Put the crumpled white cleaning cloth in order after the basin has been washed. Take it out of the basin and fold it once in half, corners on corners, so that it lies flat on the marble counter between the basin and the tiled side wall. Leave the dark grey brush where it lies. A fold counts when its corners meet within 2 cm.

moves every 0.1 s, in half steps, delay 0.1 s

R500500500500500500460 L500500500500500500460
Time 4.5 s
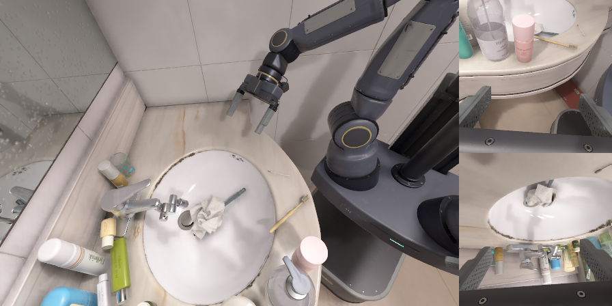C552 R500608361446565447564492424110e596531370 L572605256433559545557502582110e670533265

R493502490505498497460 L498492514501500502460
R483506475514494491460 L492478535504500505460
R473512458521490483500 L488462562507500510500
R463516442527488478460 L482450582511502513500
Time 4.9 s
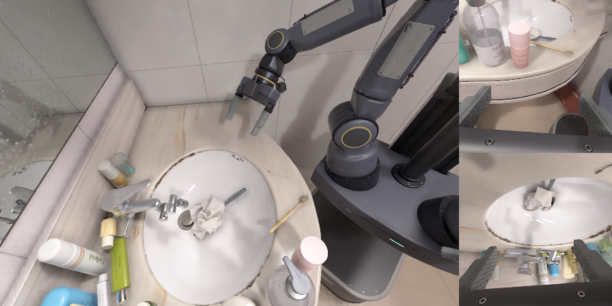C552 R496610354455576453568495427073e592530369 L570600265430554547557502582089e673534267

R456522437531488476460 L478444593511502514460
R456528437532486478472 L476444594511500514468
R457542439530488479500 L474446593511500514500
R461558448523490482500 L470452585511502514500
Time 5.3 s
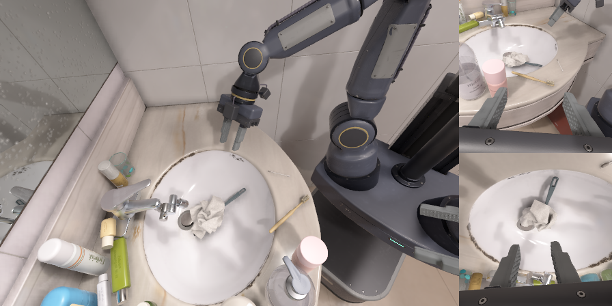C552 R487616343470589466573499432038e574529371 L565590282426544551557501582056e679535270

R466572457516492488500 L466462576511502513500
R471582467512496492500 L465470566507500510500
R477586480 L467476551506500508500
R481590485 L469480546506500508500
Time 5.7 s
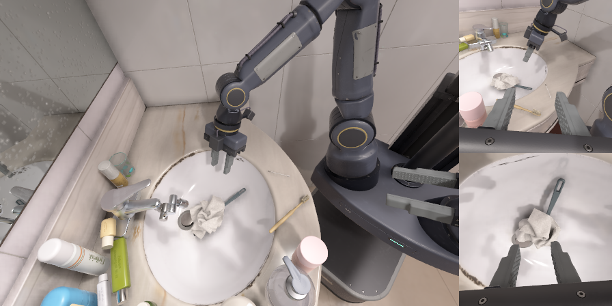C552 R480633335478594474576500435038e553535378 L558583296424536554558500582050e676535267

R487578491 L473486535505500506500
R490564494 L478490528504500505500
R496540495 L486492518
R499516498
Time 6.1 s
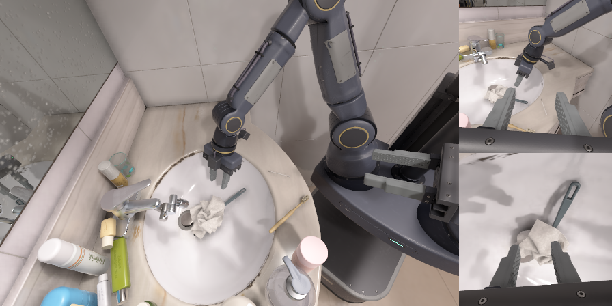C552 R478647334478594474576500435038e541540380 L552581303423532555558500582050e671534265

hold
R503496501500498500500 L502498499501500502500
hold
hold
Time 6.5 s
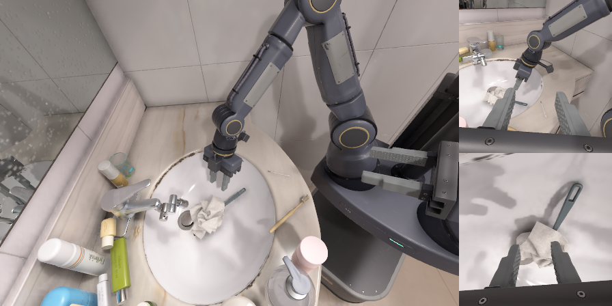C552 R478647334478594473576500435038e540540380 L552581303422531555558500582050e670533265

hold
hold
L504500500
R503498501 L504498500
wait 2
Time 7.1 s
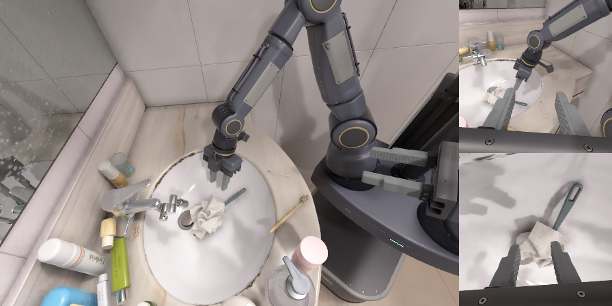C552 R478647334478594473576500435038e541540380 L553581303422531555558500582050e671534265

R500500500
R498518496
R496538491
R493552486
R490554485
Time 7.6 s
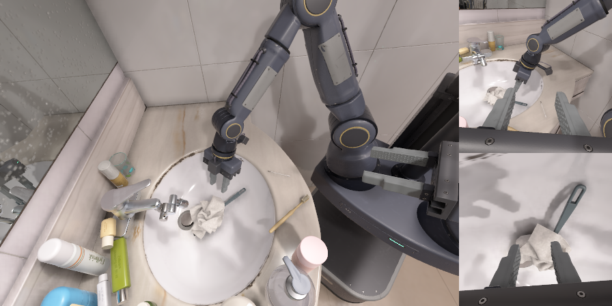C552 R477653332478594473576500435038e534544380 L553581303422531555558500582050e671534265

R491546486
R495536489e470514475
R497528493e477508471
R495524494501500502500e480508476
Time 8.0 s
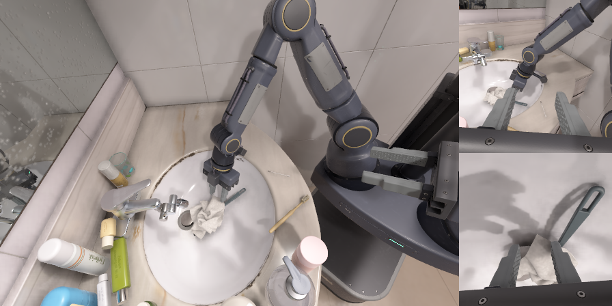C552 R475662330478594473576499435038e527548376 L553581303422531555558500582050e671534265

R496516497
hold
hold
R503498501500500500462
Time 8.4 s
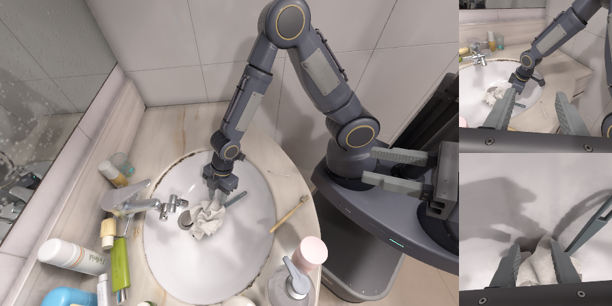C552 R474665329478594474576500435038e525548374 L553581303422531555558500582050e671533265

hold
R502498499
R502498499
hold
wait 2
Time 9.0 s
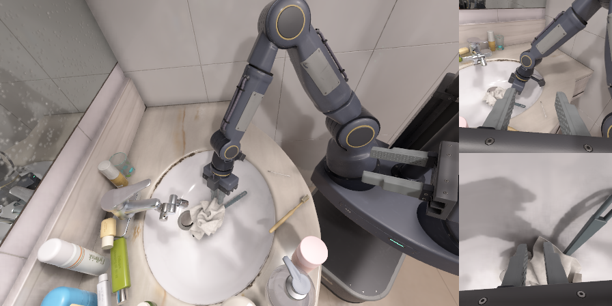C552 R474665329478594474576500435005e525549374 L553581303422531555558500582050e671533265

hold
hold
hold
R504472503
R507444505e543468501
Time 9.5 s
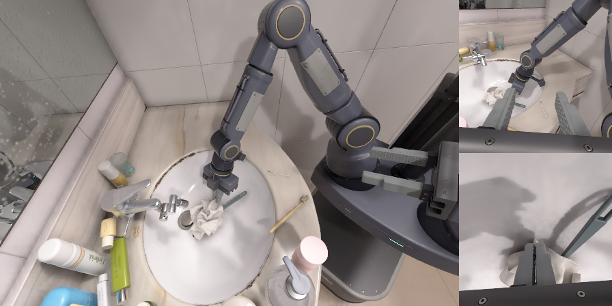C552 R474664329478594474576500435002e526548375 L552581303422531555558500582050e671534265

R509420509
R511410508 L504498500
R511404510504492503500
R512406512507480505500
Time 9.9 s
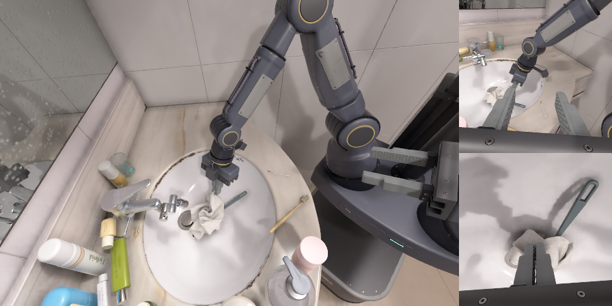C552 R476648331478594474577500436002e540539376 L553581303422531555558500582050e671534265

R515408513512460512500
R516412515517442516500
R518416514521428521500
R518428514525420524500
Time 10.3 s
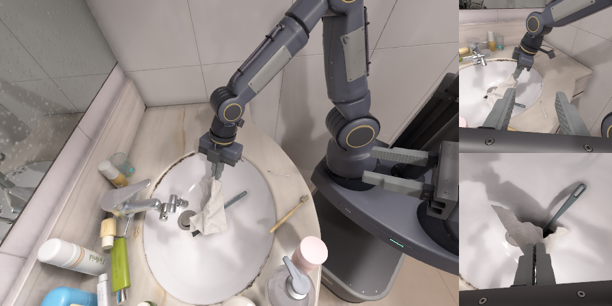C552 R479627334476594476594516471002e555534377 L553581303422531555558500582050e671534265

R519434511526416525500
R517436512527416523500
R517436512527414523500
R517438512527414520500
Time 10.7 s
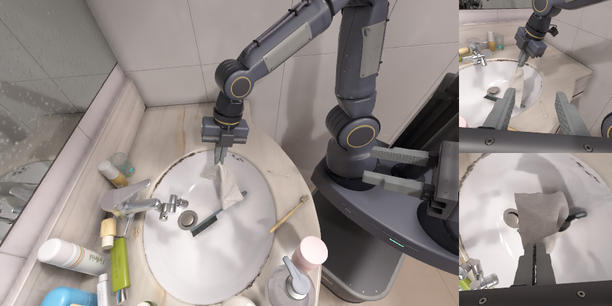C552 R482615336474594479591531526002e566532378 L553581303422531555558500582050e671534265

R517438512527416520500
R516438510530416521500
R517438512530416521500
R518438514531416518500
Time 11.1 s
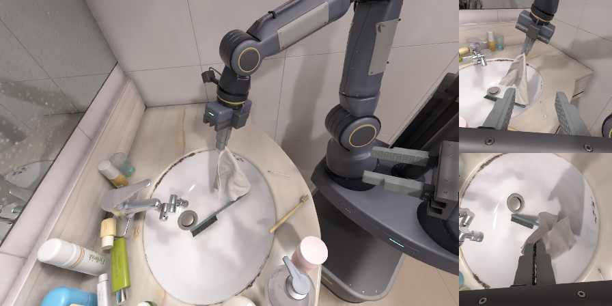C552 R486602338471594482552531580002e574531379 L553581303422531555558500582050e671534265

R517436512530416517500e527502505
R517434512530416517500
R518432514532416516500
R518434514532416516500
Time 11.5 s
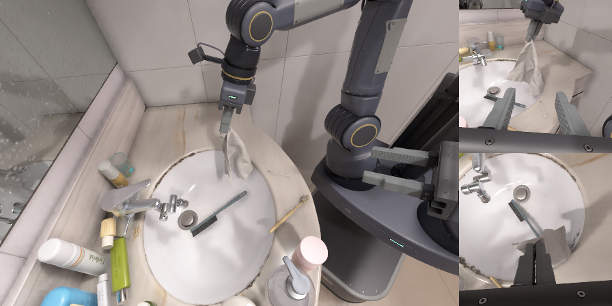C552 R490587341470594485486511598002e579532381 L553581303422531555558500582050e671534265

R519434511534414515500
R517434512533416513500
R517434512535418512500
R517436512535418512500
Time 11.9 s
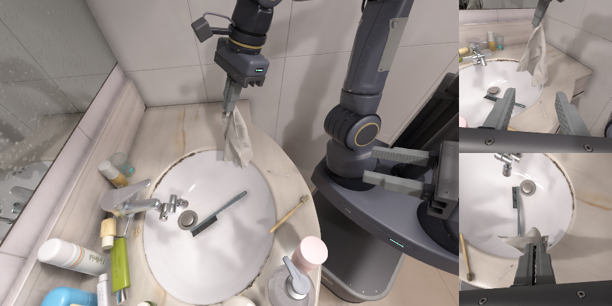C552 R493575344469594488437488577002e580533385 L553581303422531555558500582050e671534265

R516444510528430511500
R513458509521446507500
R507476505512470503500
hold
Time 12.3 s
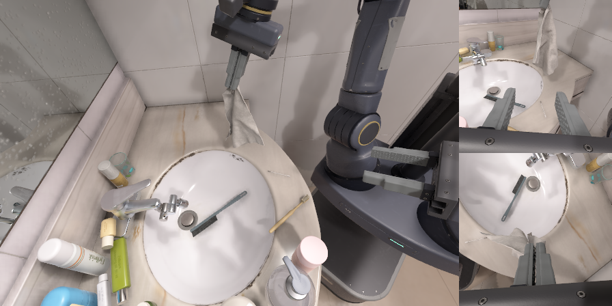C552 R496564346467594491411472537002e580534387 L553581303422531555558500582050e671534265

hold
hold
hold
hold
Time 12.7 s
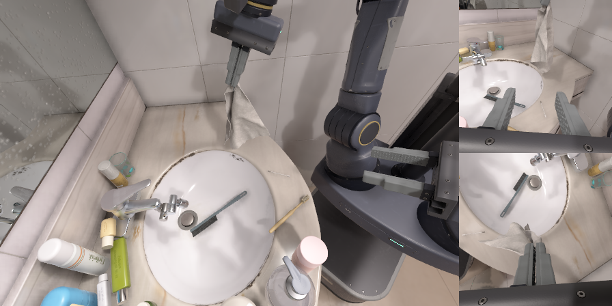C552 R495564346467594491411472536002e579534386 L553581303422531555558500582050e671534265

hold
R502500499
hold
hold
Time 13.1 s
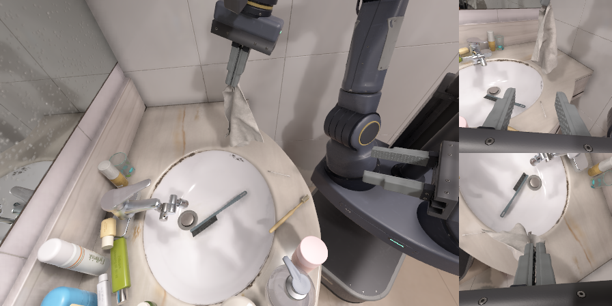C552 R495564346467594491411472536002e579534386 L553581303422531555558500582050e671534265

hold
hold
hold
hold
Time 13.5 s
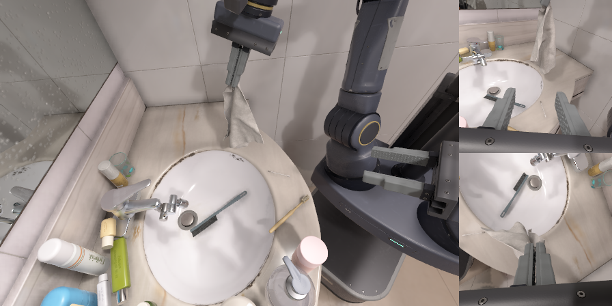C552 R495564346467594491411472536002e579534386 L553581303422531555558500582050e671534265

hold
hold
hold
hold
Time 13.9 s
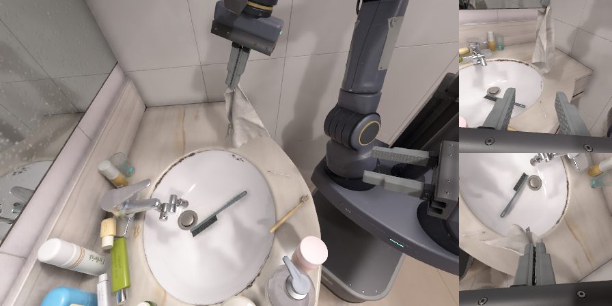C552 R495564346467594491411472536002e579534386 L553581303422531555558500582050e671534265

hold
hold
hold
hold
